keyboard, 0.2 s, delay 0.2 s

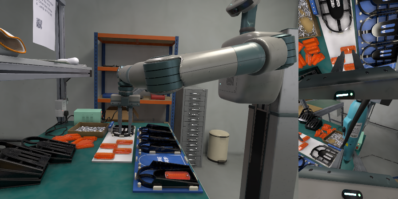R -129 149 1190, -75 59 -31, -38 0 93, 36. L -102 258 832, 0 100 0, 100 0 4, 31. Base. Camera 328, 0 13 99, 100 -4 0

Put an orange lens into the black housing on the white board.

R> x10
